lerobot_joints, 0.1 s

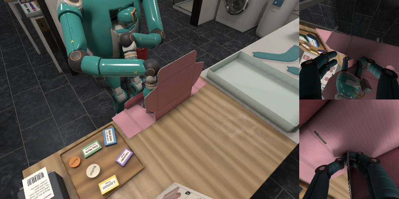R joints 71 40 -53 76 59 -88 -12, 582 -185 819, 15 -6 -99, 53 85 3, 0, tips 0 -8 144, 12 5 144, -12 5 145. L joints 61 -5 -48 91 6 -90 -17, 469 -190 890, 59 -28 -76, 6 95 -30, 58, tips 0 37 145, 12 -38 146, -12 -37 147. Torso joints 465. Base. Camera 956 -531 1480, -50 43 -75, 67 75 -2
{"right_j1.pos": 70.9, "right_j2.pos": 40.1, "right_j3.pos": -53.5, "right_j4.pos": 76.2, "right_j5.pos": 59.5, "right_j6.pos": -87.5, "right_j7.pos": -12.5, "right_grip.pos": 0, "right_thumb_x.pos": 0.0, "right_thumb_y.pos": -8.3, "right_thumb_z.pos": 144.0, "right_index_x.pos": 11.5, "right_index_y.pos": 4.7, "right_index_z.pos": 144.2, "right_middle_x.pos": -11.5, "right_middle_y.pos": 5.2, "right_middle_z.pos": 145.1, "left_j1.pos": 60.7, "left_j2.pos": -5.2, "left_j3.pos": -48.2, "left_j4.pos": 90.6, "left_j5.pos": 5.9, "left_j6.pos": -90.5, "left_j7.pos": -16.9, "left_grip.pos": 46, "left_thumb_x.pos": 0.0, "left_thumb_y.pos": 37.2, "left_thumb_z.pos": 145.0, "left_index_x.pos": 11.5, "left_index_y.pos": -37.6, "left_index_z.pos": 146.4, "left_middle_x.pos": -11.5, "left_middle_y.pos": -37.4, "left_middle_z.pos": 146.6, "t1.pos": 464.8, "forward.pos": 0.0, "left.pos": 0.0, "turn_left.pos": 0.0}

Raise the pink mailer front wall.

{"right_j1.pos": 71.2, "right_j2.pos": 38.5, "right_j3.pos": -52.5, "right_j4.pos": 70.3, "right_j5.pos": 63.2, "right_j6.pos": -87.5, "right_j7.pos": -16.8, "right_grip.pos": 0, "right_thumb_x.pos": 0.0, "right_thumb_y.pos": 21.4, "right_thumb_z.pos": 124.8, "right_index_x.pos": 11.5, "right_index_y.pos": -16.4, "right_index_z.pos": 132.6, "right_middle_x.pos": -11.5, "right_middle_y.pos": -18.3, "right_middle_z.pos": 132.1, "left_j1.pos": 63.0, "left_j2.pos": -6.4, "left_j3.pos": -40.7, "left_j4.pos": 92.7, "left_j5.pos": 11.1, "left_j6.pos": -104.1, "left_j7.pos": -15.8, "left_grip.pos": 49, "left_thumb_x.pos": 0.0, "left_thumb_y.pos": 41.3, "left_thumb_z.pos": 145.9, "left_index_x.pos": 11.5, "left_index_y.pos": -37.5, "left_index_z.pos": 146.3, "left_middle_x.pos": -11.5, "left_middle_y.pos": -37.3, "left_middle_z.pos": 146.3, "t1.pos": 463.9, "forward.pos": 0.0, "left.pos": 0.0, "turn_left.pos": 0.0}
